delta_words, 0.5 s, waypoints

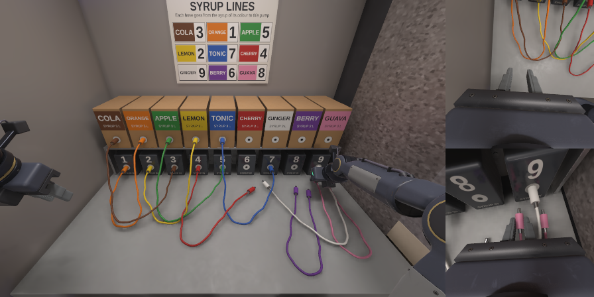R 394 480 545, 6 77 64, 99 0 -10, 17. L -386 298 280, 0 90 43, 100 0 0, 30. Base. Head 0 31. Camera 515, 0 52 86, 100 0 0

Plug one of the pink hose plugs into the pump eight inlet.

R left 68 up 23 away 12 ccw 6 close 17 L near 1 B500500500 E500501
